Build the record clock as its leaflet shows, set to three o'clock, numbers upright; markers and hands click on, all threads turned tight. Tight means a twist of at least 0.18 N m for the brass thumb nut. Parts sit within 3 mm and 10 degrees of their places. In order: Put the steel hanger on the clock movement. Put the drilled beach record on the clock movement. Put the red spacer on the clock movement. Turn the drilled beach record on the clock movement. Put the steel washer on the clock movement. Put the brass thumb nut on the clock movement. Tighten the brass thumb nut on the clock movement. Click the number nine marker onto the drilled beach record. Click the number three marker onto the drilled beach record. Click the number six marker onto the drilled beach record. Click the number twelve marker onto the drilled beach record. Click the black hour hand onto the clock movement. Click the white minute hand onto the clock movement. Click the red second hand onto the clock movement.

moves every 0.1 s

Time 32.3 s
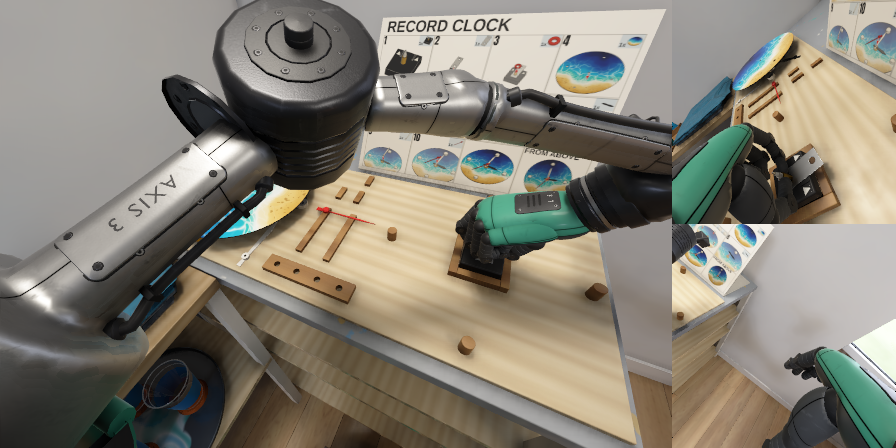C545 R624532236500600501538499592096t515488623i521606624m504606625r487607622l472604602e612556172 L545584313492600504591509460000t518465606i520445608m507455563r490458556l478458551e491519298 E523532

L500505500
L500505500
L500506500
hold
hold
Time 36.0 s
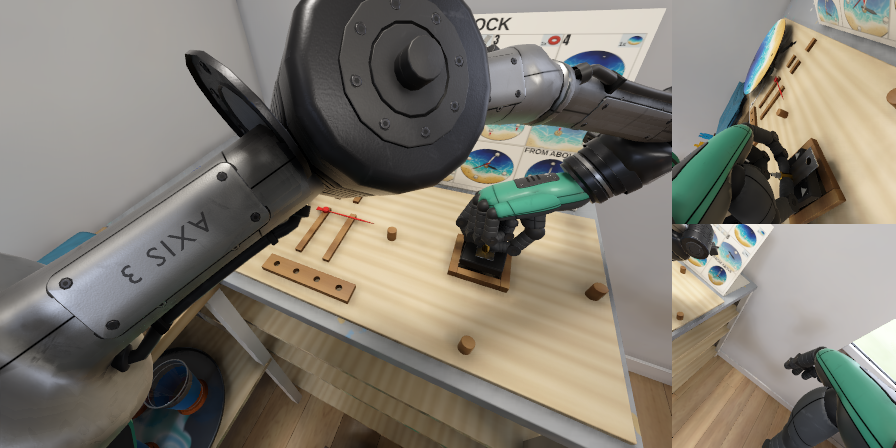C545 R624532236500600501538499592096t515488623i521606624m504606625r487607622l472604602e612556172 L544582312478594474591510459000t519466607i522446608m507455563r490458556l478458551e501516287 E523532

hold
L499500500
L498500500
L498500500500499501500
hold
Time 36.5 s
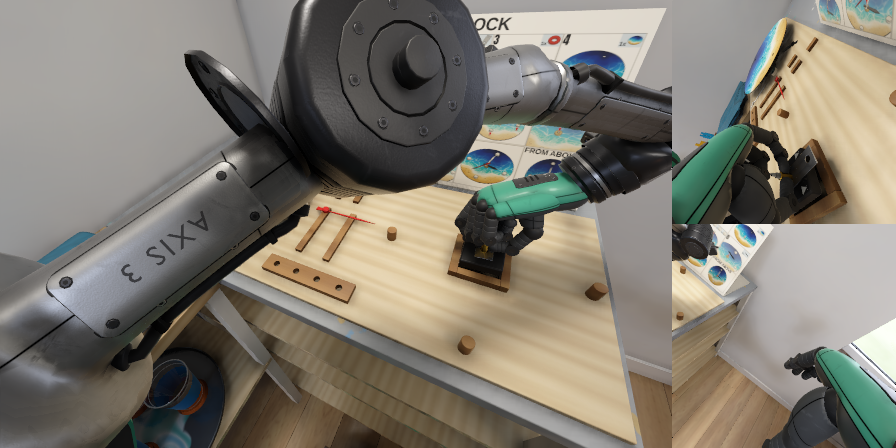C545 R624532236500600501538499592096t515488623i521606624m504606625r487607622l472604602e612556172 L544582312478594474591511460000t519466607i522446608m507455563r490458556l478458551e501516287 E523532

L498500499
hold
hold
hold
L499501500
L499502500
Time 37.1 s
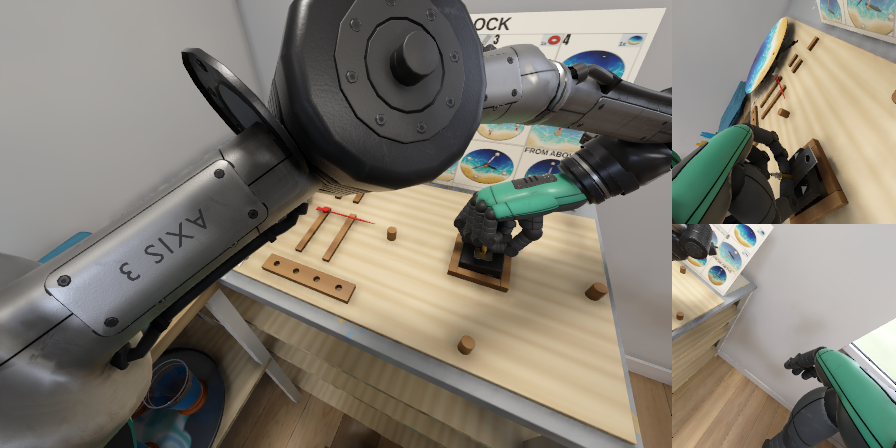C545 R624532236500600501538499592096t515488623i521606624m504606625r487607622l472604602e612556172 L543583312478594474591511460000t519466607i522447608m507455563r490458556l478458551e501516288 E523532

L499502500
L499502500
L499503500
L499503500
L500503500
